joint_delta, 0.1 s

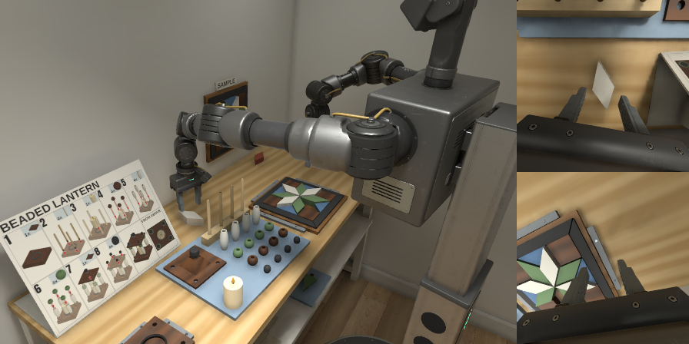R joints 93 30 -113 97 -69 0 -23, 525 -241 107, 0 0 -100, -1 -100 0, 50. L joints 86 14 -117 43 -67 18 -62, 664 271 74, 0 -1 -100, 10 100 -1, 56. Torso joints 788. Base. Camera -229 912 779, 59 -65 -47, -73 -68 3

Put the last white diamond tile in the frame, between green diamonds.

R500500500499500500500500 L491495495485507504495500 B500500500
